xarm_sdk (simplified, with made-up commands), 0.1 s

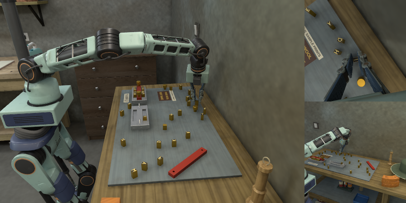R 729 40 49, 12 34 -93, 95 -32 0, 15. Base. Camera 460 -929 517, 5 90 -44, 100 -7 -3
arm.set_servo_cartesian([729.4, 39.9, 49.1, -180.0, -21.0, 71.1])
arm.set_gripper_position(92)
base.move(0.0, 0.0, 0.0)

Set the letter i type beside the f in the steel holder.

arm.set_servo_cartesian([729.3, 39.9, 53.1, -180.0, -21.0, 71.1])
arm.set_gripper_position(56)
base.move(0.0, -0.1, 0.0)
